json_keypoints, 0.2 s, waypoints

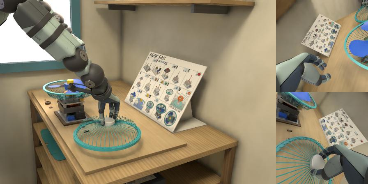R 470 -397 109, 0 0 -100, 87 49 0, 41, tips 13 12 105, 20 66 105, 5 66 105, -8 36 47. L 530 89 238, -1 0 -100, -90 43 0, 20, tips 12 -23 104, 20 -55 105, 5 -56 105, -8 -34 56. Base. Camera 119 -1154 469, 50 81 -30, 86 -52 4
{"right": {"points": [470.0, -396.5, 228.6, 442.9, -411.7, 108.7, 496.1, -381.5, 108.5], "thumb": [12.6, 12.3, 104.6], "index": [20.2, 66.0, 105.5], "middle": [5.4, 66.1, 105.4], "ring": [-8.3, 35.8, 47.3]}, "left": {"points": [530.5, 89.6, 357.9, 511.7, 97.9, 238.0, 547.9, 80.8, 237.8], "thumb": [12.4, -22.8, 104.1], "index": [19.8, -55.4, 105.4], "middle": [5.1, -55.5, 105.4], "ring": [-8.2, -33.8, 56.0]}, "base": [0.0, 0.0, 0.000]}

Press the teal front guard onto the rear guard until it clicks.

{"right": {"points": [470.5, -393.4, 266.7, 449.4, -405.0, 146.8, 490.9, -382.2, 146.7], "thumb": [13.6, 29.4, 101.6], "index": [19.0, 56.6, 104.3], "middle": [5.4, 56.5, 103.3], "ring": [-8.3, 35.5, 47.5]}, "left": {"points": [530.3, 90.2, 358.0, 511.5, 98.4, 238.1, 547.8, 81.3, 237.9], "thumb": [12.3, -23.0, 104.1], "middle": [5.1, -56.0, 105.5], "ring": [-8.2, -33.8, 56.3]}, "base": [0.0, -0.5, 0.000]}
